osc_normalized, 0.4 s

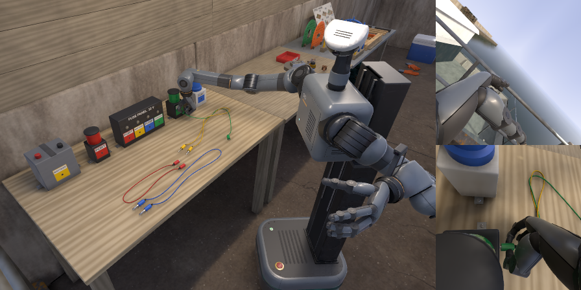R 658 -476 37, 59 4 -81, -79 -19 -58, 1, tips 15 35 107, 25 59 109, 6 45 63, -14 43 56. L 244 509 408, 97 -21 -10, -21 -98 -1, 96, tips 17 13 122, 29 -106 123, 6 -107 125, -18 -107 121. Base. Camera 512 928 898, -3 -79 -61, -100 4 0

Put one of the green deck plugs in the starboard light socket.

[0.035, -0.032, 0.013, 0.015, 0.017, -0.044, 1.00, 0.004, 0.026, -0.017, 0.000, -0.024, -0.016, 0.000, 0.000, 0.000, 0.000, 0.000, 0.000, 0.000, 0.000, 0.000, 0.000, 0.000, 0.000, -1.00, 0.000, 0.000, 0.000, 0.000, 0.000, 0.000, 0.000, 0.000, 0.000, 0.000, 0.000, 0.000, 0.000, 0.000, 0.000]
